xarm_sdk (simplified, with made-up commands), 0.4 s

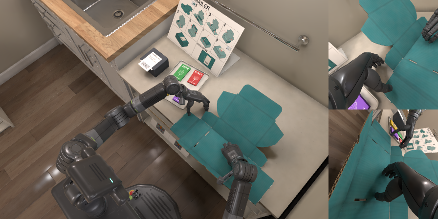R 552 -135 800, 24 -7 -97, 26 96 -1, 64, tips 15 7 124, 21 86 126, 4 87 126, -13 87 122, -28 89 109. L 610 139 814, -15 -31 -94, -90 44 0, 75, tips 15 -2 125, 21 -91 125, 4 -92 125, -13 -92 122, -27 -93 108. Base. Camera 177 -246 1979, 24 39 -89, 75 -66 -9
right.set_servo_cartesian([551.6, -134.7, 799.7, -179.7, 14.3, 164.8])
right.set_gripper_position(570)
right.move_thumb(15.1, 7.0, 124.0)
right.move_index(20.8, 85.8, 126.0)
right.move_middle(3.6, 87.0, 125.7)
right.move_ring(-12.6, 87.1, 121.6)
right.move_little(-27.8, 89.3, 109.2)
left.set_servo_cartesian([609.7, 138.9, 814.3, 180.0, -20.0, -116.2])
left.set_gripper_position(662)
left.move_thumb(14.6, -1.9, 124.5)
left.move_index(20.8, -91.5, 125.3)
left.move_middle(4.0, -91.9, 125.4)
left.move_ring(-12.6, -91.9, 121.9)
left.move_little(-27.4, -93.4, 107.7)
base.move(0.0, 0.0, 0.0)

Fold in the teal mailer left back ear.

right.set_servo_cartesian([550.7, -135.9, 787.5, -177.6, 13.9, 165.1])
right.set_gripper_position(592)
right.move_thumb(15.1, 7.1, 124.1)
right.move_index(23.0, 91.8, 125.0)
right.move_middle(3.7, 86.8, 125.9)
right.move_ring(-12.6, 87.2, 121.6)
right.move_little(-27.7, 89.4, 109.4)
left.set_servo_cartesian([571.4, 116.4, 817.8, 180.1, -20.0, -116.1])
left.set_gripper_position(657)
left.move_thumb(14.6, -2.5, 124.1)
left.move_middle(3.6, -92.1, 125.5)
left.move_ring(-12.2, -91.5, 122.0)
left.move_little(-27.5, -93.0, 107.5)
base.move(0.0, -0.1, 0.0)
